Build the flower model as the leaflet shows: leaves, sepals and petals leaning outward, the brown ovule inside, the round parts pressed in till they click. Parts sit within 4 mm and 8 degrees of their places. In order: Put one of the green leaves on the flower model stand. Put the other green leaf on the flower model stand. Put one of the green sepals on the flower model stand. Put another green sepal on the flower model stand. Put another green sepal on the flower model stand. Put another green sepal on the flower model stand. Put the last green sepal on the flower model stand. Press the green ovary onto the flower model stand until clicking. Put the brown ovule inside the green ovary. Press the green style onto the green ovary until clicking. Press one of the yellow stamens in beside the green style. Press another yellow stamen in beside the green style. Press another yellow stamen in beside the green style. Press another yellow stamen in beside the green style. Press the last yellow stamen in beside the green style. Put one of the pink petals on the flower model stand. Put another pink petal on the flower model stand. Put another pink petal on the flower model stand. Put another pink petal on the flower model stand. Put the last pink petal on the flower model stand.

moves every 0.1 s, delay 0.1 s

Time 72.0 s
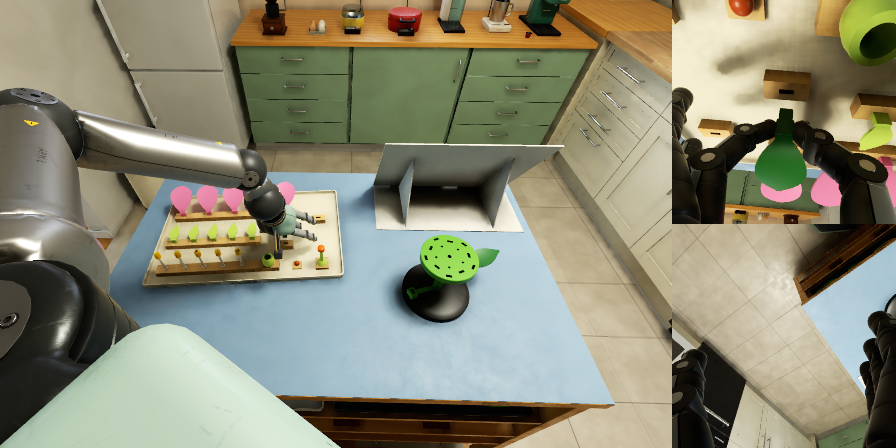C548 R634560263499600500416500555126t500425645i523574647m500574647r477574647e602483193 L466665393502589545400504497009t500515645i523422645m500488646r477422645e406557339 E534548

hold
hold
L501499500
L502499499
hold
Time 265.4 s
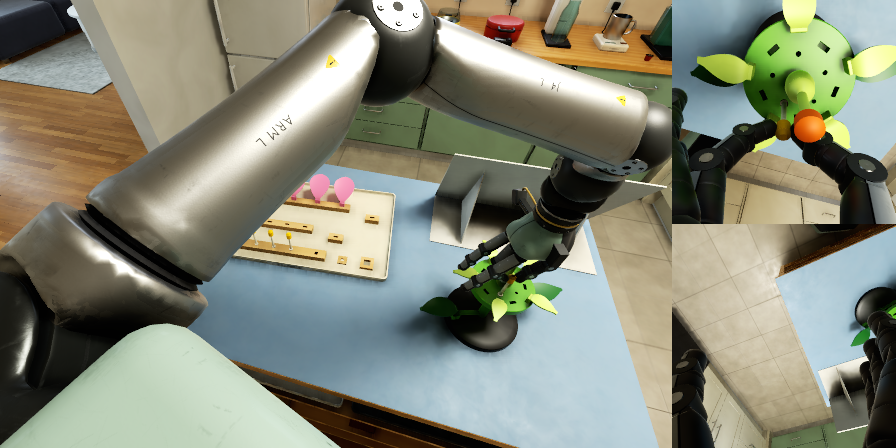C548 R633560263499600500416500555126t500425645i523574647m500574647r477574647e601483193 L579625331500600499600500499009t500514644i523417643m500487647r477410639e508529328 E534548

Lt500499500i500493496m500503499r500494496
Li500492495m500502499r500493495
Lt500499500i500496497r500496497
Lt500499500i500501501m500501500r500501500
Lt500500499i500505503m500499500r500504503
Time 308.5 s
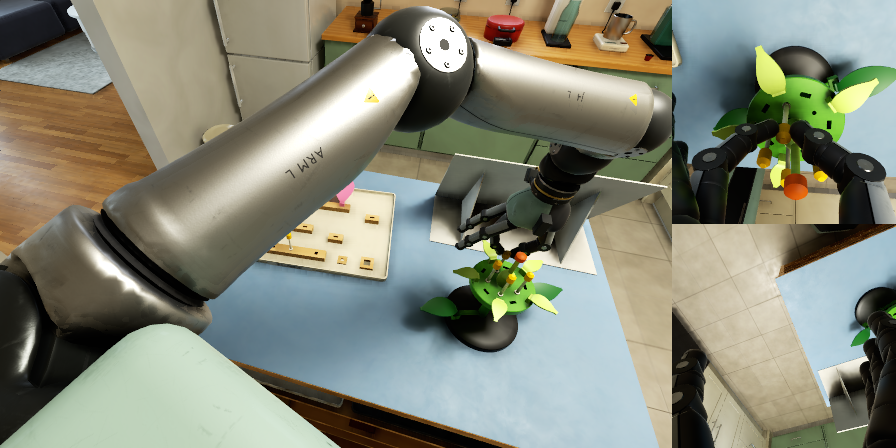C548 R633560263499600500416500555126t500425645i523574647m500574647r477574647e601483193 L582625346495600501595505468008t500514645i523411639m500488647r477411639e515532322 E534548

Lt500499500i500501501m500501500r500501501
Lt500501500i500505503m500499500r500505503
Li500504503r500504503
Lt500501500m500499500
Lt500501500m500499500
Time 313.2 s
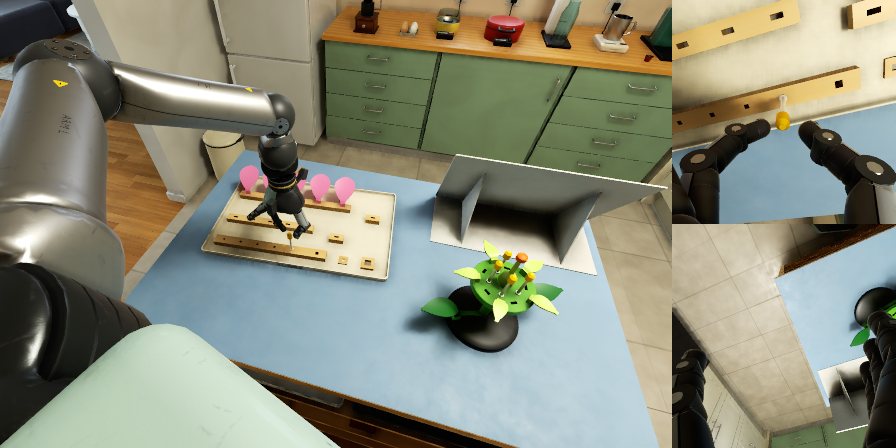C548 R634559263499600500416500555126t500425645i523574647m500574647r477574647e602483193 L472654385500600500586500450022t500521645i523397629m500481646r477398629e420547346 E534548

L500505499e502504501
Re499501504
hold
hold
Lt500497499m500501500
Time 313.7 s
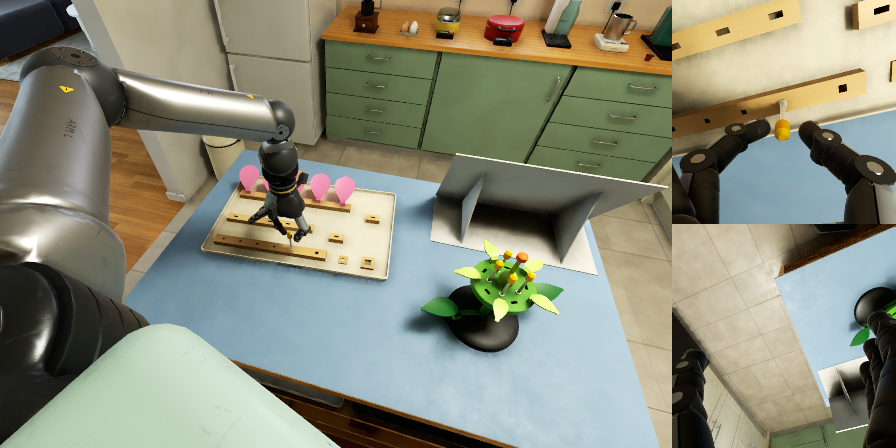C548 R634559263499600500416500555126t500425645i523574647m500574647r477574647e601483193 L472657385500600500586500450022t500521645i523397629m500481646r477398629e420549346 E534548

Lt500494499m500504500
Lt500494500
Lm500504500
Lt500496500m500504500
Lt500496500m500504500
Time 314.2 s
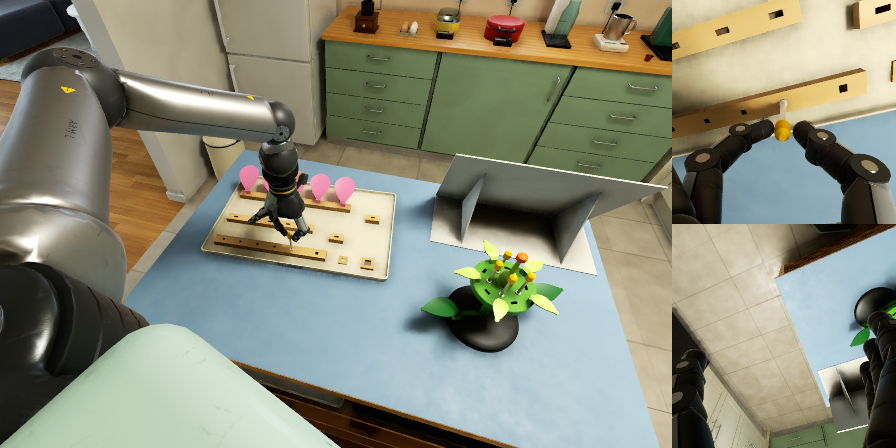C548 R634559263499600500416500555126t500425645i523574647m500574647r477574647e601483193 L472658385500600500586500450014t500516645i523397629m500485646r477398629e420549346 E534548

Lt500498499m500502499
Lt500495498i500503502m500507497r500503503
L500498499t500493497i500506505m500511495r500506505
L500495499i500506505r500506505
L500491499i500506505r500506505
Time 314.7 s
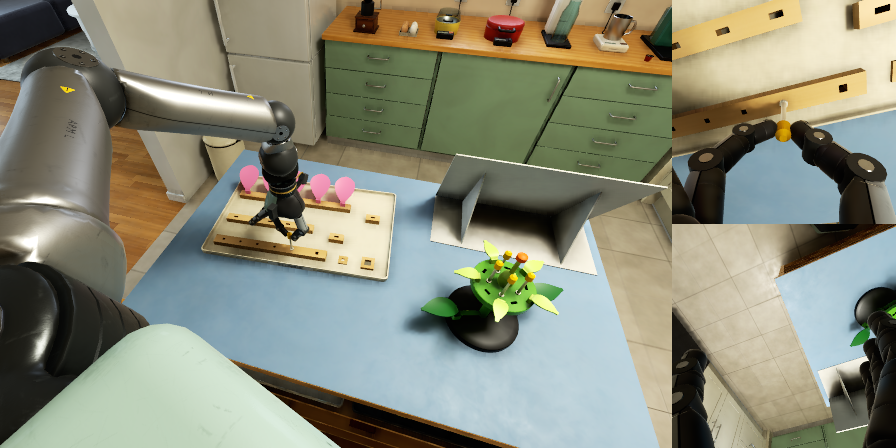C548 R634559263499600500416500555126t500425645i523574647m500574647r477574647e601483193 L472657385500600500586500450008t500514644i523401632m500487646r477402633e420549346 E534548

L500486499i500506505r500506505
L500484499i500507505r500507505
L500489499i500507504r500506504
hold
Li500506504r500505503
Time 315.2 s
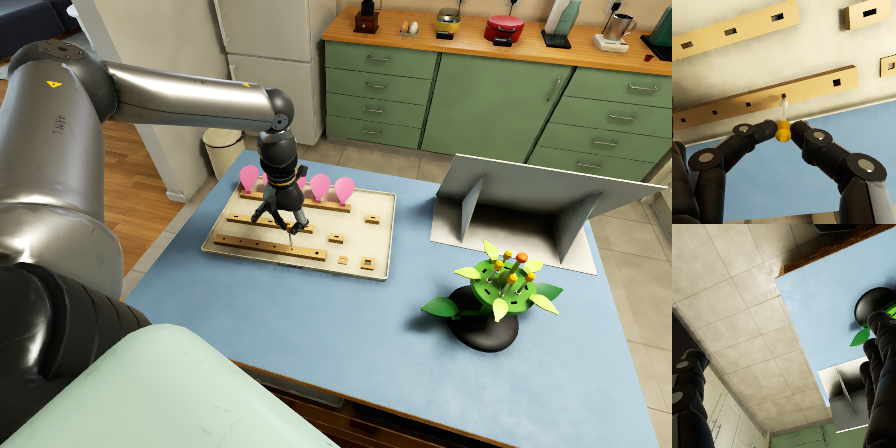C548 R634559263499600500416500555126t500425645i523574647m500574647r477574647e601483193 L472652385500600500586500450008t500514644i523412640m500487646r477411640e419547346 E534548

L500499499i500507504m500510497r500505503
L501497499500501500500
L509489499
L519479499500502500500i500503501r500502501
L535474500500505500500
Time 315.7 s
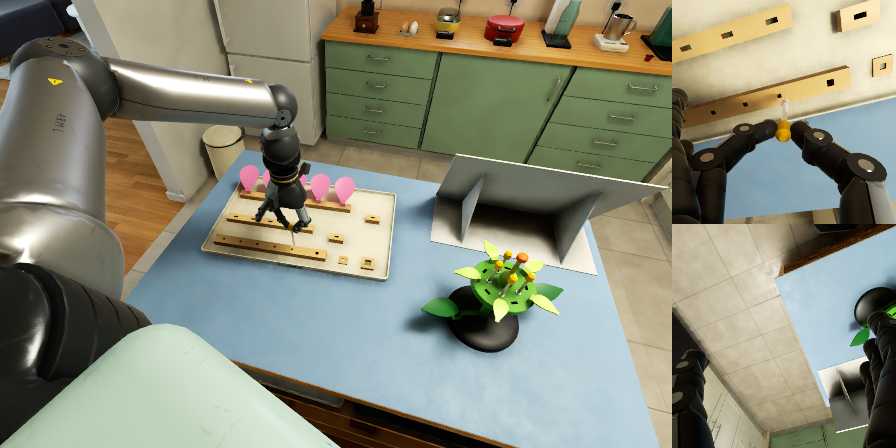C548 R634559263499600500416500555126t500425645i523574647m500574647r477574647e602483193 L475649385500600500586500449008t500514644i523419644m500488646r477416642e420546346 E534548

L550473500500507500500i500503501r500502501
L560473497500508500500
L562473495500508500500
L563473492500509500500
L562473489500509500500e559480501
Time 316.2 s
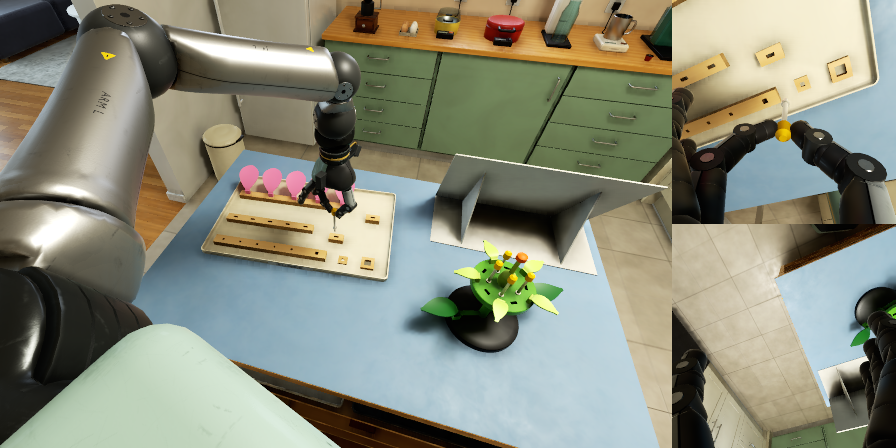C548 R634560263499600500416500555126t500425645i523574647m500574647r477574647e601483193 L503634384500600500578500437008t500514644i523422645m500488646r477417643e439539350 E534548

L560473486500509500500e557477496
L559472484500509500500
L559473481500509500500e556483488
L558474479500509500500e556479482
L557473476500509500500e554483479
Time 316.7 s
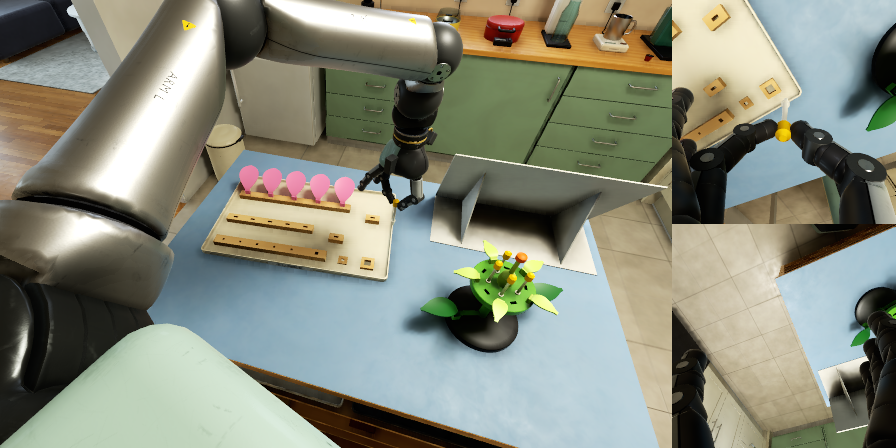C548 R633560263499600500416500555126t500425645i523574647m500574647r477574647e601483193 L536620376499600500566500425008t500514644i523422645m500488646r477418643e468529348 E534548

L555473473500508499500e551486476
L555473470500509499500e552486471
L552473469501509500500e551489467
L552475465501509499500e551492464
L550480462500509499500e549494460
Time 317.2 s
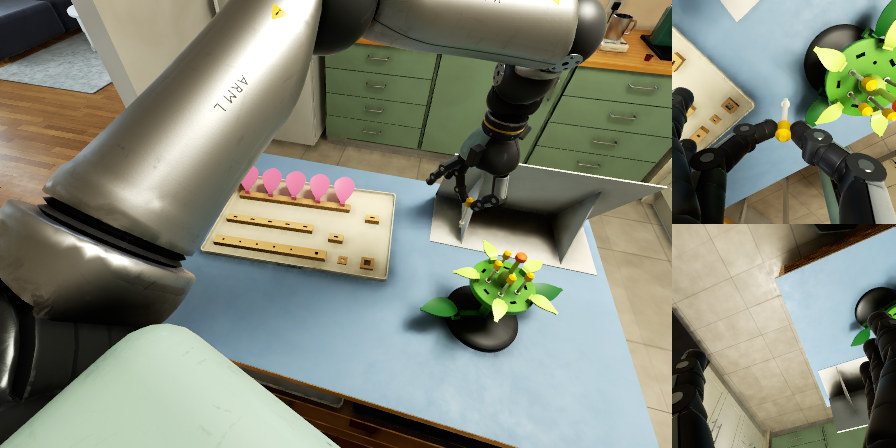C548 R633560263499600500416500555126t500425645i523574647m500574647r477574647e601483193 L566606360499600500553501415008t500514644i523422645m500488646r477418643e495520334 E534548

L548493461500508500500
L544507461500508500500
L530527471500506499500
L515538484500503499500
L503538493
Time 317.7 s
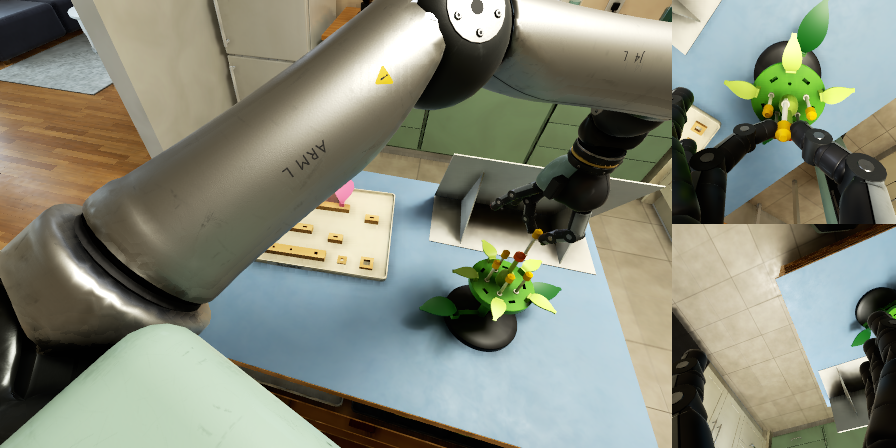C548 R633560263499600500417499555126t500425645i523574647m500574647r477574647e600483194 L588611342499600500541501409008t500514644i523422645m500488646r477418643e516523316 E534548

L499529498
L498515500
L498504498
L498499498
hold
